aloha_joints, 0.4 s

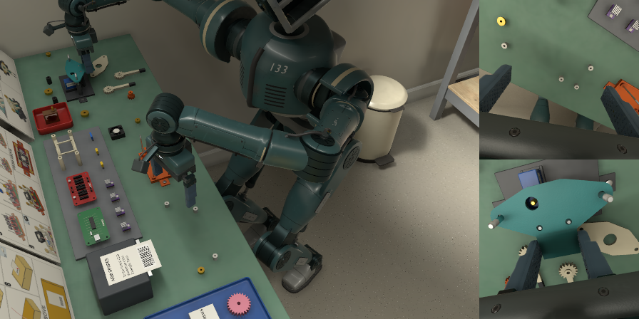R joints -14 93 23 97 -86 99 24, 370 -517 892, 0 0 -100, -29 -96 0, 45. L joints 109 28 -89 79 -75 103 -127, 508 134 991, 0 0 -100, 0 -100 0, 110. Torso joints 259. Base. Camera 899 772 1839, -47 -51 -72, -75 66 2
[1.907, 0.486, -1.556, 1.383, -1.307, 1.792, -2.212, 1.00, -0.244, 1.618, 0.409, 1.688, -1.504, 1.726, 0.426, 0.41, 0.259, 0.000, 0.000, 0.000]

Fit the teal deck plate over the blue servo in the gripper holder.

[1.907, 0.486, -1.556, 1.383, -1.307, 1.792, -2.212, 1.00, -0.252, 1.602, 0.397, 1.695, -1.522, 1.706, 0.427, 0.32, 0.259, 0.000, 0.000, 0.000]
